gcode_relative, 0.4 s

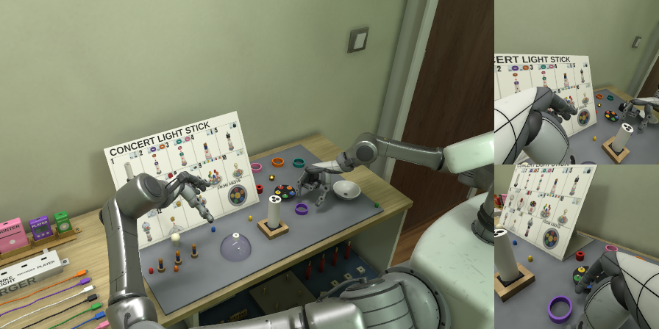R 621 -156 47, -14 48 -86, 96 28 0, 33, tips 13 17 134, 16 85 136, 7 47 80, -10 44 72. L 625 214 216, -29 -65 -71, -91 41 -1, 104, tips 9 10 133, 25 -112 135, 6 -113 135, -11 -113 131. Base. Camera -137 686 986, 64 -50 -59, -60 -80 3

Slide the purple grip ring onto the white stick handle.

T1 G91 G1 X2.3 Y22.6 Z-16.3 A0.0 B0.0 C0.0 S33.4
T2 G91 G1 X0.2 Y0.3 Z-0.2
